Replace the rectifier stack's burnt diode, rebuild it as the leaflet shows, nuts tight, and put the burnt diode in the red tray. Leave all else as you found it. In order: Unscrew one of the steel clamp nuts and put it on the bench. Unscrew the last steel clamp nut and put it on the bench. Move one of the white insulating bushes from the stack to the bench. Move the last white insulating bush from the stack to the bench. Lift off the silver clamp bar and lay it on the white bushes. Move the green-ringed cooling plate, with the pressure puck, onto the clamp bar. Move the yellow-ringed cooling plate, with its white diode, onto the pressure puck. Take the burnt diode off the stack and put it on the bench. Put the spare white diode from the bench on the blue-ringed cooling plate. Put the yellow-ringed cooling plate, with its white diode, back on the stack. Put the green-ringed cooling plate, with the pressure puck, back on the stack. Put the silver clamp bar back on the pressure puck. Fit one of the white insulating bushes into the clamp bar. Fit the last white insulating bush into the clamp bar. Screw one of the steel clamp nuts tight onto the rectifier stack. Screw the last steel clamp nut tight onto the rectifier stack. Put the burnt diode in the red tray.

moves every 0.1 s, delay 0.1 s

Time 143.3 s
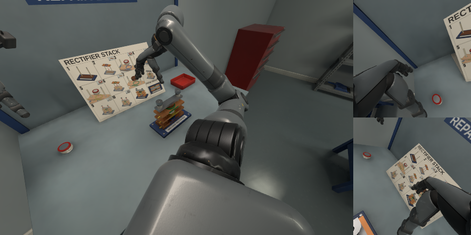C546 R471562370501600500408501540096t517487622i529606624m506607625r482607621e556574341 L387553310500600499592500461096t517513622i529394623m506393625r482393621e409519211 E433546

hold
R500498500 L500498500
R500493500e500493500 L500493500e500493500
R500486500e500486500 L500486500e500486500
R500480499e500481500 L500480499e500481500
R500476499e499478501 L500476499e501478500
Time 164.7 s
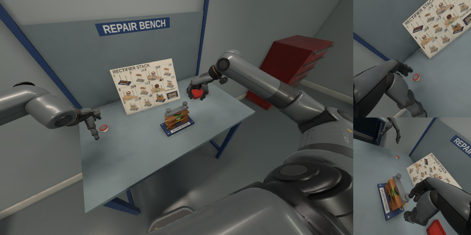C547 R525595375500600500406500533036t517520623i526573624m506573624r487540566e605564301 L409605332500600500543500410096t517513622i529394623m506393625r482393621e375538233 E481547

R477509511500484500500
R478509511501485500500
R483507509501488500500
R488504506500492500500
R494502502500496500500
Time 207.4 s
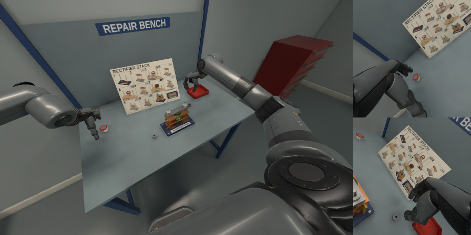C547 R522606410500600501422500563033t516522624i526571624m506572625r487540566e582568319 L409605332500600500543500410096t517513622i529394623m506393625r482393621e375538233 E481547

R485491454499515500500
R483496451499515500500
R484499454499514500500
R486501461499512501500
R491502473499508501500
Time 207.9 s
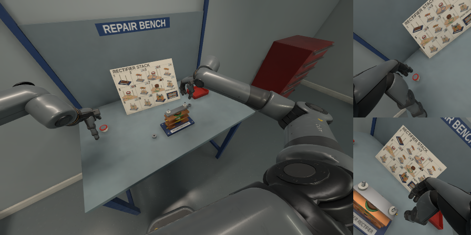C547 R514602387501600501442500581033t516522624i526571624m506572625r487540566e596566310 L409605332500600500543500410096t517513622i529394623m506393625r482393621e375538233 E481547

R495503484499504500500
R498503493
hold
hold
hold
hold
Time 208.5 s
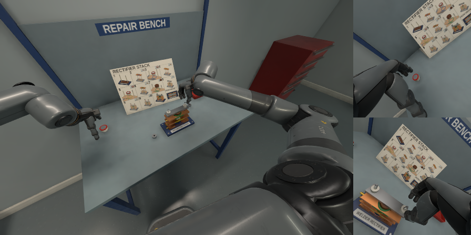C547 R512603381500600500447500585033t516522624i526571624m506572625r487540566e598567307 L409605332500600500543500410096t517513622i529394623m506393625r482393621e375538233 E481547

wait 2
R499510501500501500500t500505500i500496500m500494500
R499520501
R500524500t500505500i500496500m500494499
R501521500t500504500i500496500m500494499
R500512500t500504500i500496500m500495500
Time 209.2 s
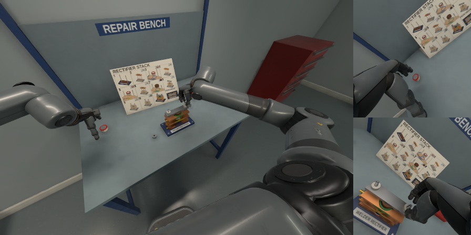C547 R512610381501600500447500585024t516527624i525567625m506566625r487540566e598570307 L409605332500600500543500410096t517513622i529394623m506393625r482393621e375538233 E481547

Rt500504500i500495500m500496500
Rt500499500i500495500m500495500
R500501500i500495500m500495500
Ri500495500m500500499
Rt501502500i500499500m500499500
